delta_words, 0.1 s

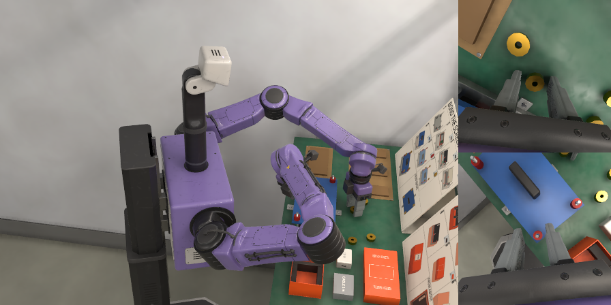R 217 1191 1396, 26 91 32, 77 0 -64, 34. L 412 1307 1477, 0 100 0, 28 0 -96, 42. Base. Camera 1325, 0 59 81, 100 0 0

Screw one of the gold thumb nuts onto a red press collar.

R right 0 L down 4 tipaway 0 B500500500
